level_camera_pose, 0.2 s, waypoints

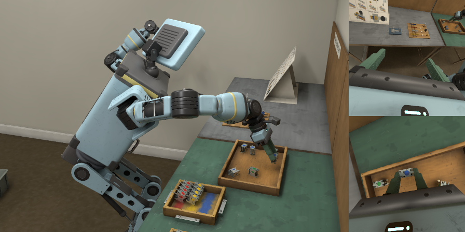R 388 726 1334, 47 86 -20, -41 1 -91, 35. L 3 489 2208, 71 56 -43, -53 1 -85, 110. Base. Camera 791, 0 38 92, 100 1 0
R597682584547586480459501409035 L501622802571556457447501415110 B500500500

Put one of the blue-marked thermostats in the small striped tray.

R591678578551586490473505404025
